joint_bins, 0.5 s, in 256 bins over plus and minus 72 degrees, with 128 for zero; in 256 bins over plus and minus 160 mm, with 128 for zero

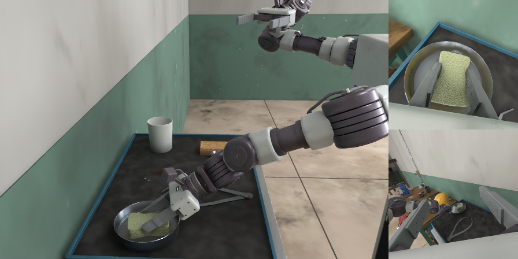R joints 93 38 -39 135 -66 -24 -49, 489 3 453, 63 77 -7, 77 -63 4, 104. L joints 93 44 -123 75 -17 -27 -54, 770 389 32, 81 15 -56, 18 -98 0, 47. Torso joints 783. Camera 614 1030 541, 5 -92 -39, -100 -5 -1

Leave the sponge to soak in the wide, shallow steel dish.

128 128 128 128 128 128 128 255 128 128 128 128 128 128 128 184 128
